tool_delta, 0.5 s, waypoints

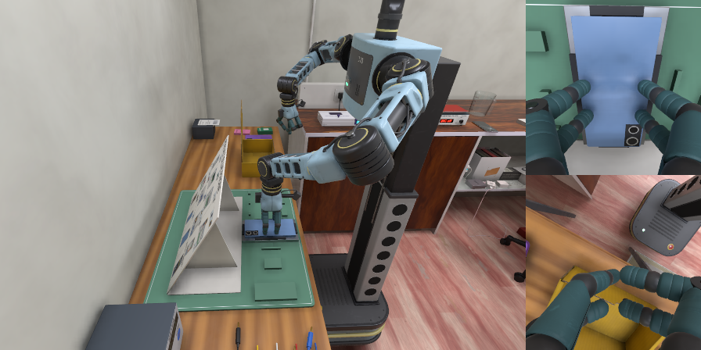R 133 536 1213, 12 99 8, 55 0 -84, 0, tips 1 0 133, 19 13 106, -19 13 105, -19 -12 105. L 34 634 696, 0 100 -1, 5 -1 -100, 47, tips 19 32 131, 19 -31 130, -19 -30 130, -19 33 131. Base. Camera 676, 1 54 84, 100 -2 0

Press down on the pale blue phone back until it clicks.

R497500499500500500500t500500500i500500500m500501500r500501500 L501502499501500500499t500501500i500498500m500498501r500500500 B500500500
